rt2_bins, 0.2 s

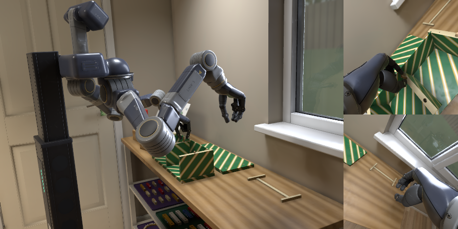R 404 -450 1093, 0 0 -100, 99 -17 0, 14, tips 15 32 125, 23 61 126, 6 61 126, -10 40 66, -22 39 60. L 508 4 913, 1 -2 -100, -86 50 -2, 6, tips 15 -32 124, 16 -62 126, 7 -43 72, -10 -40 63, -21 -39 58. Base. Camera -341 -1223 1330, 53 83 -20, 83 -55 -6

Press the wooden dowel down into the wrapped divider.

0 128 128 128 128 128 128 216 128 128 128 128 128 128 128 128 128 128 128 128 128 128 128 128 128 135 128 128 128 239 128 128 128 128 128 128 128 128 128 128 128 129 128 128 128 128 128 128
